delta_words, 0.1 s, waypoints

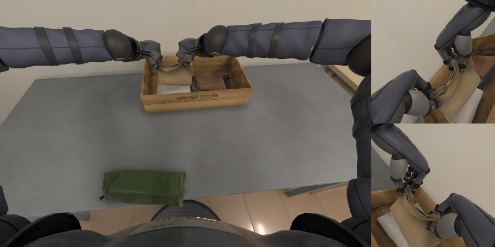R -8 347 540, -17 95 27, -48 -32 82, 0, tips 19 40 125, 23 56 127, 3 49 126, -13 47 122, -27 49 110. L -109 348 529, 12 95 29, -35 32 -88, 0, tips 16 -38 125, 21 -53 126, 4 -51 127, -13 -47 122, -27 -49 109. Base. Head 0 55. Camera 553, 0 82 57, 100 0 0

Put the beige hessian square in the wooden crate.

R right 2 down 44 away 10 tipaway 1 cw 1t498522491i497484494m501493496r500500500l500500500 L left 3 down 42 away 10 tipaway 2 cw 3t502476490i499516494m500508496r500500500l500500500 B500500500 E500500
